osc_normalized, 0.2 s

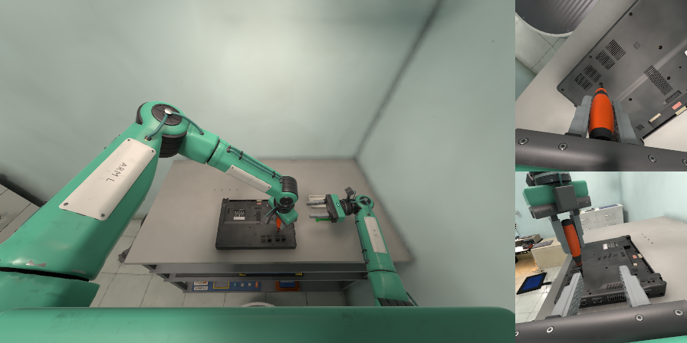R 525 -229 119, -1 99 -12, 100 1 0, 50. L 463 -90 123, 0 0 -100, 82 57 0, 26. Base. Head 0 46. Camera 135 -2 758, 69 0 -72, 0 -100 0

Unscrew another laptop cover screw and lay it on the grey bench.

[0.000, 0.000, 0.000, 0.000, 0.000, 0.000, 0.09, -0.002, -0.005, 0.000, 0.014, 0.005, 0.711, 1.00, 0.000, 0.000, 0.000, 0.000, 0.000]
